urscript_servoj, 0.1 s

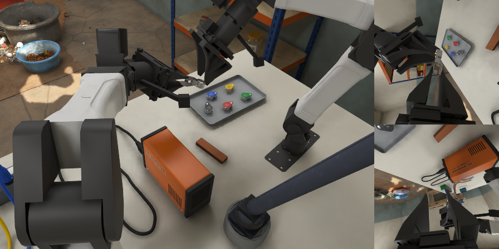R joints 21 -17 106 61 58 -34, 288 -139 206, 21 65 -73, -91 41 10, 44. L joints 39 -2 113 10 50 64, 290 -63 229, 12 -91 -40, 4 40 -91, 17. Camera -106 310 649, 49 -49 -72, -68 -73 3
servoj([0.3606, -0.3010, 1.8451, 1.0665, 1.0075, -0.5932]) # right
rq_move(106) # right
servoj([0.6775, -0.0317, 1.9637, 0.1769, 0.8805, 1.1161]) # left
rq_move(196) # left

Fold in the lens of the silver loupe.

servoj([0.4058, -0.2957, 1.8227, 1.0716, 1.0305, -0.6036]) # right
servoj([0.6742, -0.0317, 1.9638, 0.1768, 0.8832, 1.1158]) # left
rq_move(230) # left
